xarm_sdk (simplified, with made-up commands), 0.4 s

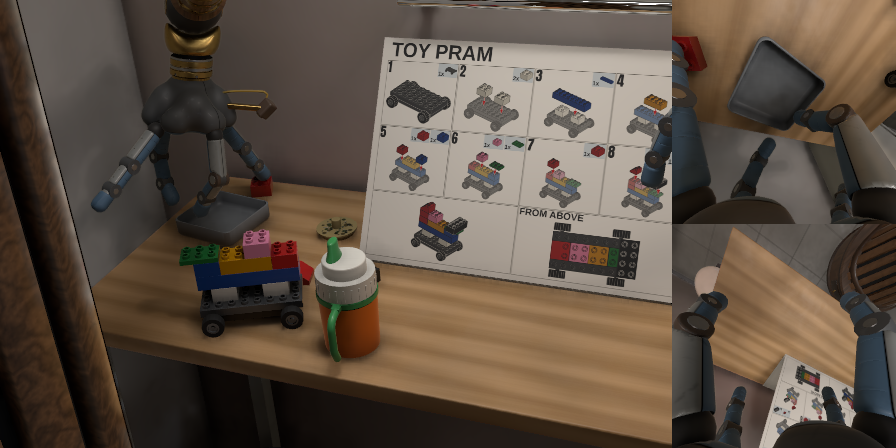R 602 -336 221, 0 0 -100, 0 100 0, 195, tips 0 -110 179, 109 0 179, 0 109 179, -109 0 179. L 544 448 53, -26 3 -97, -11 -99 0, 45, tips 0 33 179, 147 0 156, 0 -32 179, -146 0 157. Base. Camera -314 -594 716, 66 58 -48, 62 -78 -10
right.set_servo_cartesian([602.5, -335.7, 220.7, 179.8, -0.1, 180.0])
right.set_gripper_position(850)
right.move_thumb(0.0, -109.6, 178.9)
right.move_index(109.4, 0.0, 179.0)
right.move_middle(0.0, 109.4, 179.0)
right.move_ring(-109.4, 0.0, 179.0)
left.set_servo_cartesian([544.3, 448.4, 52.7, -180.0, 14.9, -6.4])
left.set_gripper_position(197)
left.move_thumb(0.0, 32.6, 179.0)
left.move_index(147.3, 0.0, 156.3)
left.move_middle(-0.1, -32.3, 179.0)
left.move_ring(-146.1, -0.1, 157.5)
base.move(0.0, 0.0, 0.0)

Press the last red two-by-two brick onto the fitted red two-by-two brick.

right.set_servo_cartesian([603.5, -335.3, 220.3, 179.8, -0.1, 180.0])
left.set_servo_cartesian([540.3, 418.3, 51.5, -180.0, 15.9, -6.3])
left.move_thumb(0.0, 32.5, 179.0)
left.move_index(145.3, 0.0, 158.3)
left.move_middle(-0.2, -32.3, 179.3)
left.move_ring(-146.5, -0.1, 157.3)
base.move(0.1, 0.0, 0.0)
